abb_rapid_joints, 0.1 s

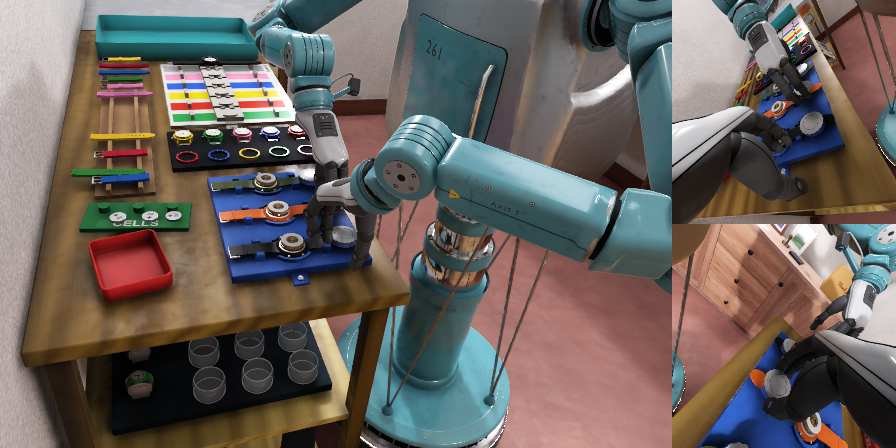R joints 51 34 -70 124 51 -65 2, 339 -14 842, 0 0 -100, 21 98 0, 37, tips 15 21 124, 24 73 125, 7 73 125. L joints 55 52 -64 117 77 -58 -24, 402 129 858, 0 0 -100, -19 98 0, 50, tips 15 -14 125, 24 -79 125, 6 -79 126. Torso joints 286. Base. Camera 735 593 1297, -47 -67 -57, -86 51 11
T_ROB_R: MoveAbsJ [50.7,34.0,-70.5,124.3,51.2,-65.0,1.5], vmax, fine, tool0;
T_ROB_R: g_MoveTo 37.5;
T_ROB_R: Set_thumb [14.9,20.7,124.3];
T_ROB_R: Set_index [23.9,73.1,125.2];
T_ROB_R: Set_middle [6.7,73.2,124.9];
T_ROB_L: MoveAbsJ [55.2,51.6,-64.3,117.1,77.4,-58.1,-24.2], vmax, fine, tool0;
T_ROB_L: g_MoveTo 49.6;
T_ROB_L: Set_thumb [15.5,-14.1,124.6];
T_ROB_L: Set_index [24.2,-78.7,125.4];
T_ROB_L: Set_middle [6.2,-78.7,125.5];
Set_torso [286.4];
Set_base [0.0,0.0,0.0];

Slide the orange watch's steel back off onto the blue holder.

T_ROB_R: MoveAbsJ [49.9,34.1,-70.9,123.9,50.6,-64.2,1.1], vmax, fine, tool0;
T_ROB_R: g_MoveTo 23.0;
T_ROB_R: Set_thumb [15.4,27.2,123.3];
T_ROB_R: Set_index [23.4,69.6,124.7];
T_ROB_R: Set_middle [6.2,69.7,124.4];
T_ROB_L: g_MoveTo 49.9;
T_ROB_L: Set_thumb [15.5,-14.2,124.6];
T_ROB_L: Set_index [24.2,-78.9,125.4];
T_ROB_L: Set_middle [6.2,-79.3,125.5];
